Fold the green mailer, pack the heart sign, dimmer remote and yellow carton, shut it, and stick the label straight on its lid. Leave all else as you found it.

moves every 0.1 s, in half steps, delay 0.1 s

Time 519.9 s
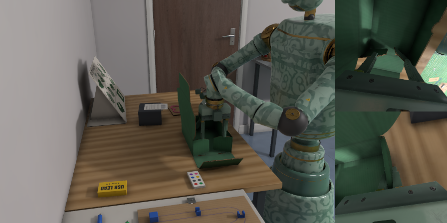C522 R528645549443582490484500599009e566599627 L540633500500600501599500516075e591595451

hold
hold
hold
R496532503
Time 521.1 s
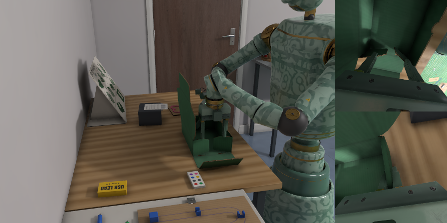C522 R528645549443582490484500599009e566599627 L540633500500600501599500516075e591595451

hold
R496526503 L501512494
R496522503 L502500490
L503476481
R496520503 L505454477500496500500
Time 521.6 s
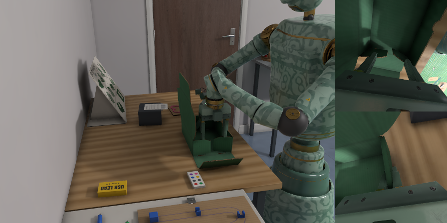C522 R528645549443582491484500599009e566599627 L541632498500600500599500516076e591594449

L506464471500476500500
L507486465500454500500e513482466
L506494459500446500500e517490467
L508496458500444498500
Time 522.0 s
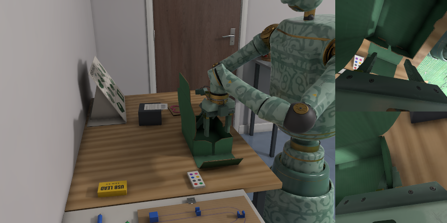C522 R528645549443582491484500599009e566599627 L543625491499600500592501539076e592588442

L507498456502442498500
L507500452502444500500
L506504446502444500500
L505506443502444498500e531494467
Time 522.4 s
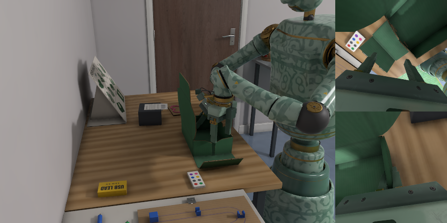C522 R528645549443582490484500599009e566599627 L545624481499600501567500574076e596584434

L504508437502444498500
L503512431504444497500
L503512429504444499500
L503514431504444499500
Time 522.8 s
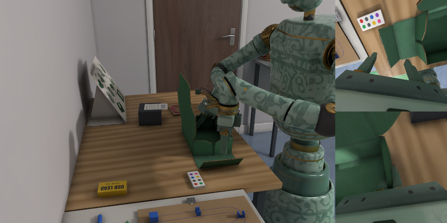C522 R528645549443582491484500599009e566599627 L546626466500600503528497596076e604582426

L501518431504446497500
L500524435504450497500
L501542457502466500500
L500558484502484500500e517532505
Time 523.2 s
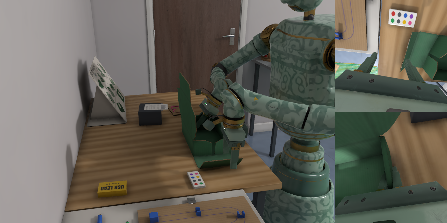C522 R528645549443582491484500599009e566599627 L547631452499600506489494599076e612581420

L498564498
L498560502
L498538502
hold
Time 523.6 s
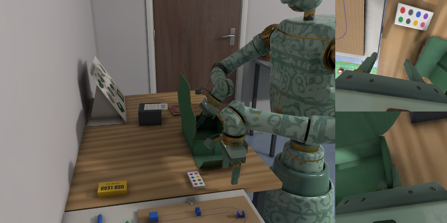C522 R528645549443582491484500599009e566599627 L547644451499600506485494599076e615588422

hold
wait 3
L496502501
hold
hold
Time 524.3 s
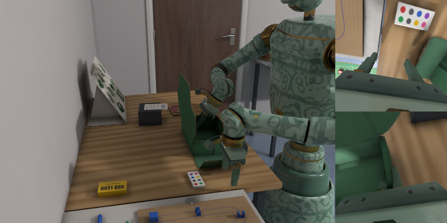C522 R528645549443582490484500599009e566599627 L547644451499600506486494599076e615589422

hold
L494508523502500500478
L491516546504500501500
L489518558
L489518562506500499500
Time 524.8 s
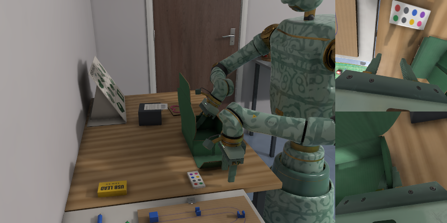C522 R528645549443582491484500599009e566599627 L546645455498600508485492599054e614590423

L490502550514500502500
L492492542525500504500
L493486533535500507500
L494482527544500507500
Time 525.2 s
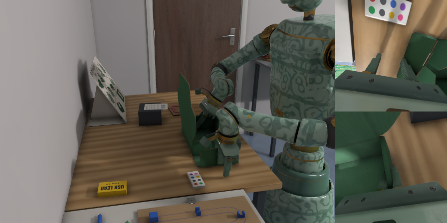C522 R528645549443582491484500599009e566599627 L544646466497598519486481597053e612593426

L495478531548502507500
L494474537545502505500
L491470546541500506500
L490470554535500505500
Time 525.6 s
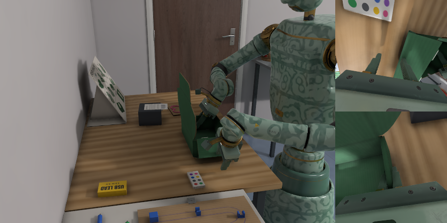C522 R528645549443582491484500599009e566599627 L543641473493586550488450586054e617595425

L489474558527500504500
L489480558519500503500e493520521
L489488558510500500500e488520524
L489492558504500499500
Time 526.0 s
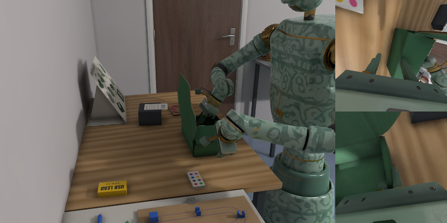C522 R528645549443582490484500599009e566599627 L542635485490574567490432573054e616598428

L491494556498500500500
L492494550494500499500
L494500529
hold
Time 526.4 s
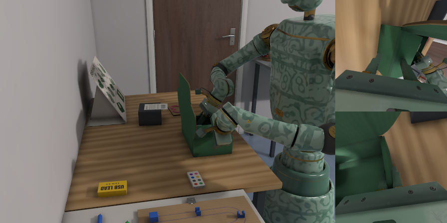C522 R528645549443582490484500599009e566599627 L540633496490574567490433573054e612600432

L498502500
hold
hold
L498502500500500500477
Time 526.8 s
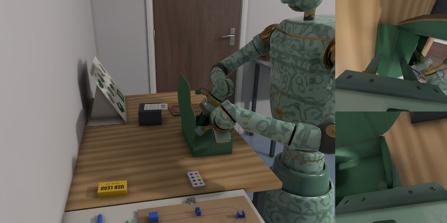C522 R528645549443582490484500599009e566599627 L540633498490574566490433573054e611600433

hold
hold
hold
L498504502490500498497
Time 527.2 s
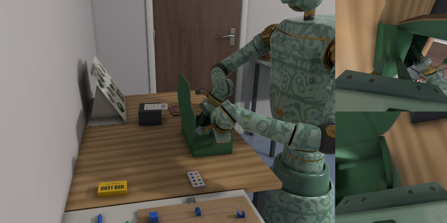C522 R528645549443582490484500599009e566599627 L540633498490574566490433573031e611600433

L497506507469500495490
L495508509453498495500
L494512513448494506508
L494520511450490518500
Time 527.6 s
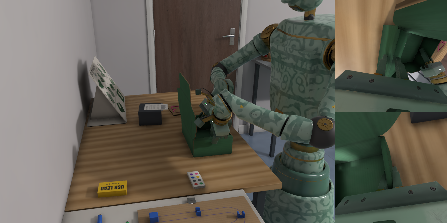C522 R528645549443582491484500599009e566599627 L540634497491589545487454588025e605596434

L492526503453488525500
L490530500456490531500
L487530494459492537500e507530519
L488532488464494542500
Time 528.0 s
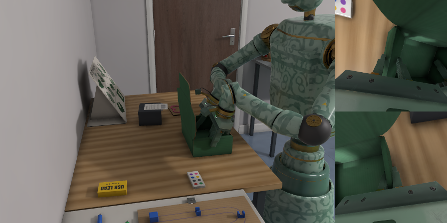C522 R528645549443582491484500599009e566599627 L538638498469594510486485598031e601595437

L489534483471494545500
L492528485478496540500
hold
L497508492495500505500
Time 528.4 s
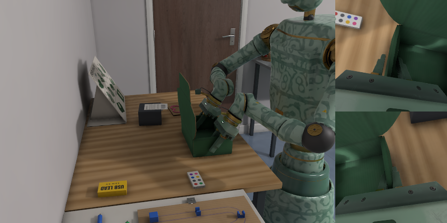C522 R528645549443582490484500599009e566599627 L537644496442581492486499599032e607603439

hold
hold
L497506492498500500493
hold
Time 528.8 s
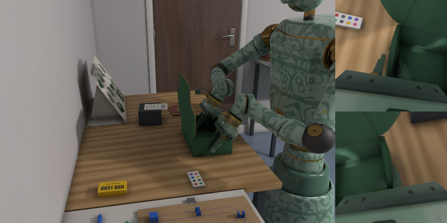C522 R528645549443582490484500599009e566599627 L537644496442581492486500599031e607604439

hold
L497506492498498500493
hold
L497504492498500500493
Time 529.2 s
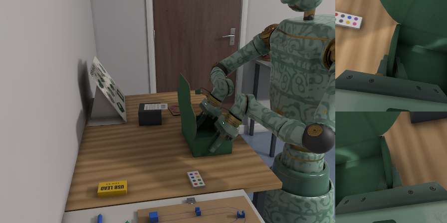C522 R528645549443582490484500599009e566599627 L537644496442581492486499599019e607604440

hold
L495504493498500500494
hold
L495504495498500502496
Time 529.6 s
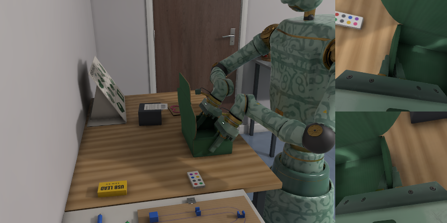C522 R528645549443582490484500599009e566599627 L537644496442581492485500599012e607604439

hold
hold
L495504497500500500497
L495504497500500500497
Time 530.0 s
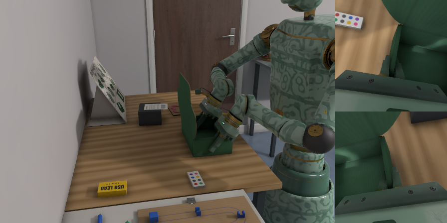C522 R528645549443582490484500599009e566599627 L537644496442581492486500599009e607604439

L495504497498500502497
L496504499498500502497
hold
hold
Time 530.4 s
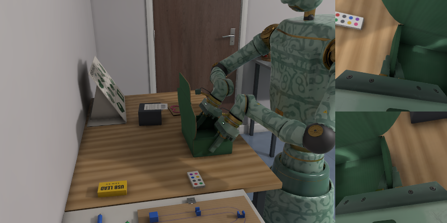C522 R528645549443582490484500599009e566599627 L537644496442581491486500599008e607604439

L496506499
L496512499
L496518499
L496524499
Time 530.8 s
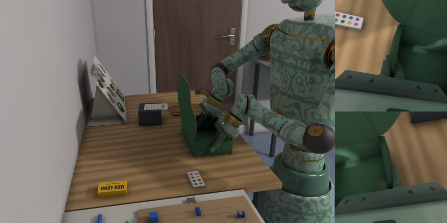C522 R528645549443582490484500599009e566599627 L537644495442581491486500599008e608604439

L496528499
L496530499
L496532499
hold
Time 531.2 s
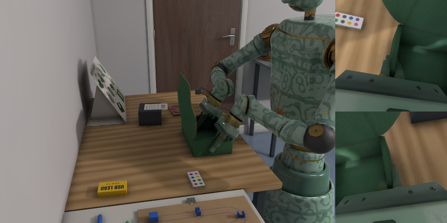C522 R528645549443582490484500599009e566599627 L537644495441580491485500599008e608604439

L496532499
hold
L496534499
hold
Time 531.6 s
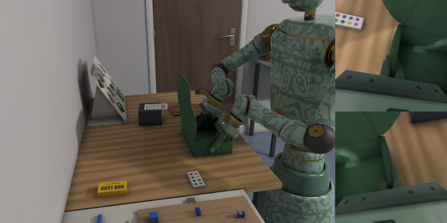C522 R528645549443582490484500599009e566599627 L537644495441580491485500599008e608604439

L496532499
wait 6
L496534499
hold
hold
L496532499
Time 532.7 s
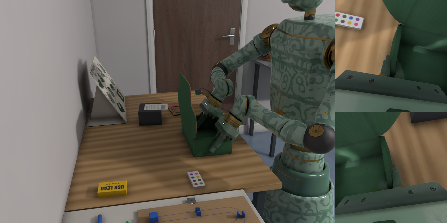C522 R528645549443582490484500599009e566599627 L537644495441580491485500599008e608604439

hold
hold
hold
hold
L496534499
hold
hold
hold
L496532499
hold
L496534499
hold
hold
hold
hold
hold
L496532499
hold
L496534499
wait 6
L496532499500500498503
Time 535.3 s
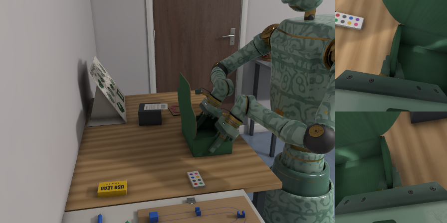C522 R528645549443582490484500599009e566599627 L537644495441580491485500599008e608604440

hold
L496532499
hold
L493528497
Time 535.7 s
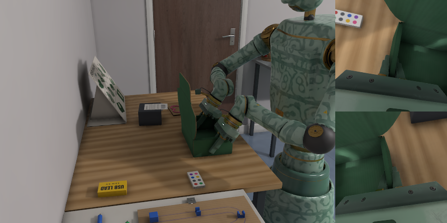C522 R528645549443582490484500599009e566599627 L537646496443582492486500599011e608604440

hold
L493530497
hold
L491530497
hold
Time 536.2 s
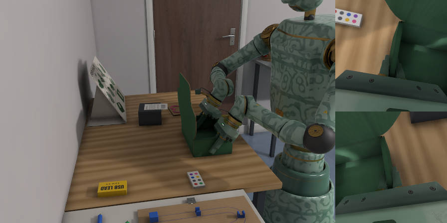C522 R528645549443582490484500599009e566599627 L537646496444583492486500599011e608604440

L491530495
hold
hold
L491530495497498507496
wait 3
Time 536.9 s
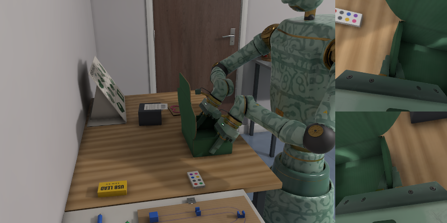C522 R528645549443582490484500599009e566599627 L537646496444583492486500599010e608604440

L491530497499500508497
L491530497499500508497
L491530497497500509497
hold
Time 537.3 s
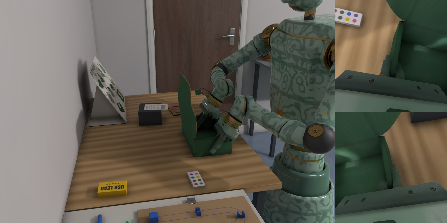C522 R528645549443582490484500599009e566599627 L537646496444583492485500599009e608604440

hold
L491530497499500508497
hold
hold
hold
hold
hold
hold
hold
hold
L491532497
L491534497
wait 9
L491520497499500508503
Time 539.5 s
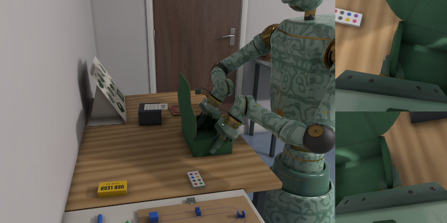C522 R528645549443582490484500599009e566599627 L537646496445583492485500599009e608604440

L491508497
L491504497
hold
hold
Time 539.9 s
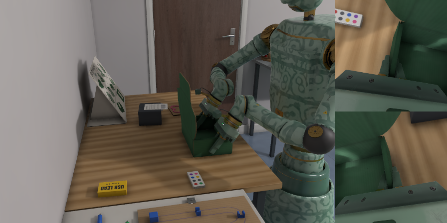C522 R528645549443582490484500599009e566599627 L537645496444582492486500599012e608604440

hold
hold
hold
L494510499498500502496
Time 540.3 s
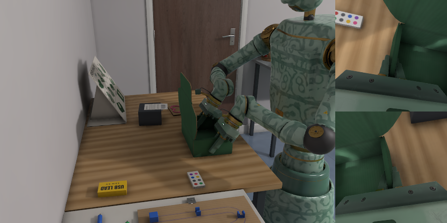C522 R528645549443582490484500599009e566599627 L537645496442581492486500599012e608604440

hold
L494510499500500502497
hold
hold
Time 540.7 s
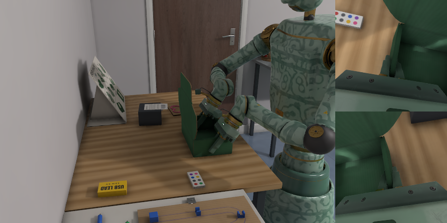C522 R528645549443582490484500599009e566599627 L537645495442581492486500599009e608604440

L496510499498500502497
hold
hold
L494514499500500502500
L494518499
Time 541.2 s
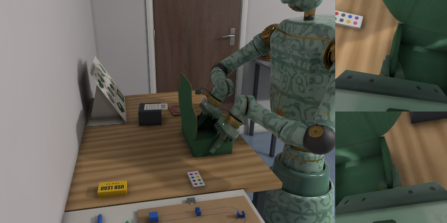C522 R528645549443582490484500599009e566599627 L537645496442581491486500599009e608604440

L494524499
L494528499
L496532499
hold
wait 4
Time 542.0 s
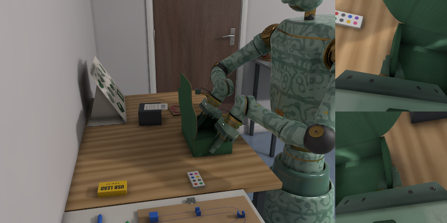C522 R528645549443582490484500599009e566599627 L537645496442581491485500599009e608605440

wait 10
R496508501500498502540 L496514499500500500526
R500494500500498502540 L502496500
R517468503502498498540 L516466501500500500500
R535442507501498492540 L533440505501500496500
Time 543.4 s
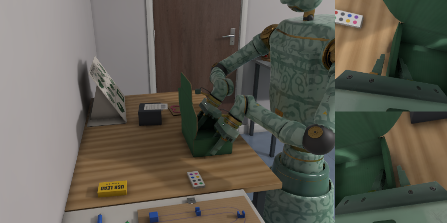C522 R528644549443582490483500599048e566599627 L537645496443582492486500599035e608605440

R546432507500500490540 L544430507501500492500
R543438514504498487523e482472503 L541434502500502486500e483476493
R521452533508490476500 L526448474498510474500
R496464555513482466500 L514462447496518464500
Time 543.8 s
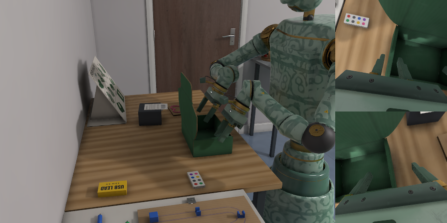C522 R537631551449585491482500598110e564595628 L545631496449585492486500599035e606602438

R488472567516474463500 L509472438496526462500
R486478567515470467500 L507476442496532464500
R484490563512464476500 L506482450497536470500
R479500558510460484500 L506488459496538476500
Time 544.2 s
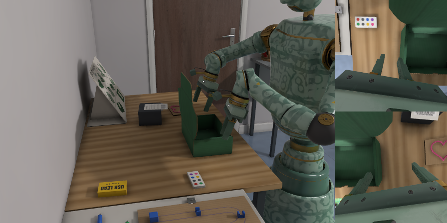C522 R535624565472596494464495593110e562584638 L548624484472596497506505600035e605590430

R478508554509458491500 L504494463495540481500
R478512552507456495500e527508530 L503496465495540483500
R478514552505456495500 L503496467496542484500
R478514552505456495500 L503496467496542486500e502496498
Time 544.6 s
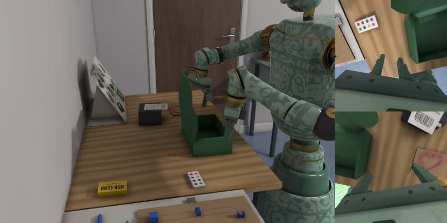C522 R530625577482598494435493576110e567583647 L548622475488599501536504593035e606585426

R478512552507456495500 L503498467498542486500e500498498
R477512550508456497500 L504500471498538486500e496494499
R478512552508456497500 L501500482496524490500e496494501
R478512552507456495500
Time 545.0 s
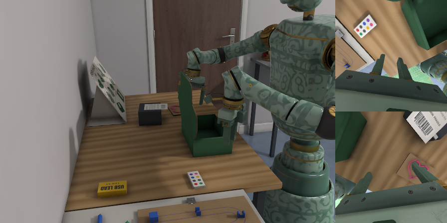C522 R524628588489599493413494550110e571583651 L549622468499600501564500577035e606584425

R478512552507456495500
R480514552507456495500
R478514552506456497500
R478514552506456497500
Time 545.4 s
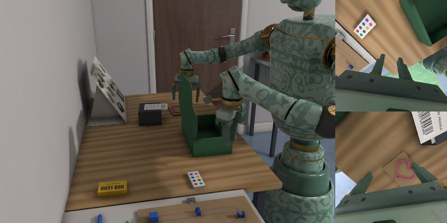C522 R519631600495600496402496517110e573583653 L549622468500600500567500575035e605584426

R480518552508458497500
R481524547508460497500
R485542535506470497500
R489554522504482497500
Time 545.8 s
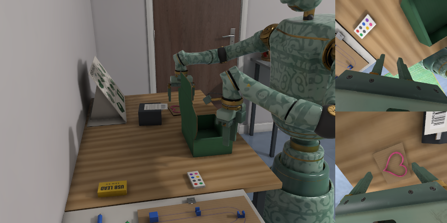C522 R514636611499600499401499485110e574584654 L549622468500600500567500575035e605584426

R495536509502492500500
hold
R502500500 L502498500
hold
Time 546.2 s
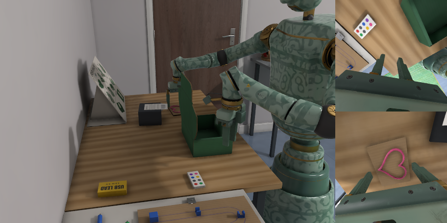C522 R513643614500600500403500476110e574587652 L549622468500600500567500575035e605584426

hold
hold
R502498500 L502500500
L504498499
R502498502
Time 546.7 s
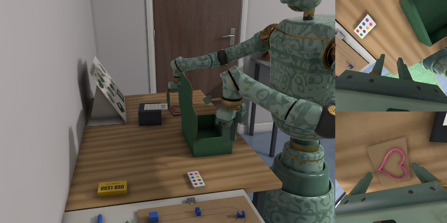C522 R513643614500600500403500477110e574587652 L549622468500600500567500575035e605584426

hold
hold
hold
R502494498498498500500
R504490497
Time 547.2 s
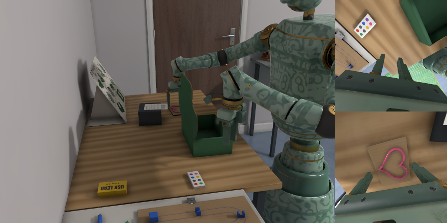C522 R513643614500600500403500477110e575587652 L549621467500600500567500575035e606583425

hold
hold
hold
R500516500
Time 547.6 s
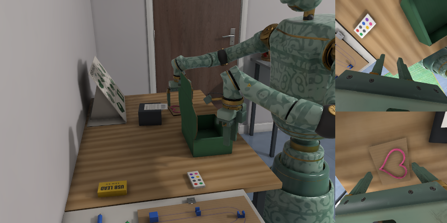C522 R513642614500600500403500476110e575586653 L549621467500600500567500575035e606583425

R500532500
R500540498
R500536498
R500520498
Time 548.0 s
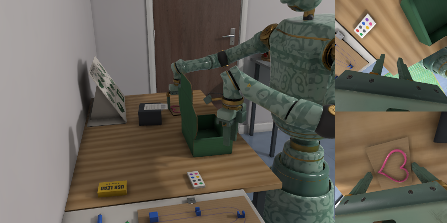C522 R513648614500600500403500476110e575589651 L549621468500600500567500575035e606583425

R500506500
hold
hold
R500502500500500502490
